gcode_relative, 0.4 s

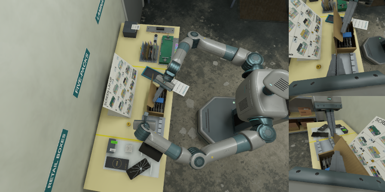R 719 39 165, 45 65 -62, 82 -57 0, 0. L 767 166 163, 0 -50 -87, -100 0 0, 2. Base. Camera 673 433 1360, 9 -33 -94, -99 -7 -7

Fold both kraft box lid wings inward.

T1 G91 G1 X-15.5 Y-7.8 Z47.2 A-0.5 B-0.1 C0.7 S0.3
T2 G91 G1 X0.0 Y0.0 Z0.0 A0.0 B0.0 C0.0 S0.5
